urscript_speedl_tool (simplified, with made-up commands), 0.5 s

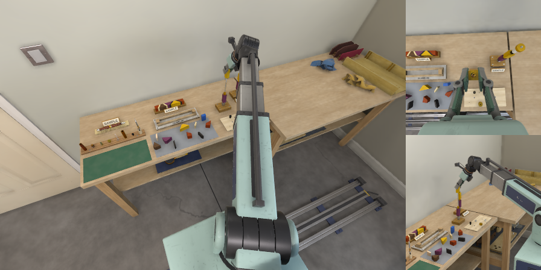R 131 560 855, -22 82 52, 92 0 39, 19. Camera 838, 0 80 61, 100 0 0

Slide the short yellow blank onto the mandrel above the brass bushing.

speedl(in_tool([-0.033, 0.000, 0.049, 0.00, 0.00, 0.00]), a=5)
rq_move(226)
